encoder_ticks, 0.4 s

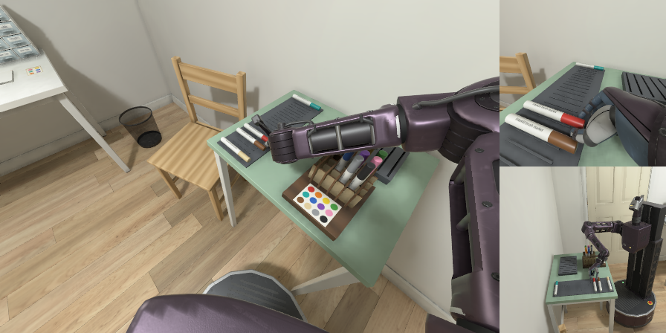R joints 105 14 -118 112 41 -69 159, 528 72 18, 30 51 -81, 86 -50 0, 11, tips 13 23 104, 13 56 106, 5 36 62, -8 33 55, -18 33 50. Torso joints 496. Base. Camera 123 20 410, 59 17 -79, 28 -96 0
3243,2204,705,3318,2516,1262,3862,11,13,23,104,13,56,106,5,36,62,-8,33,55,-18,33,50,496,0,0,2048

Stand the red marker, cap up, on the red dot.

3243,2204,705,3318,2516,1262,3862,3,13,28,104,14,46,104,5,36,62,-8,33,55,-18,33,49,496,0,0,2048
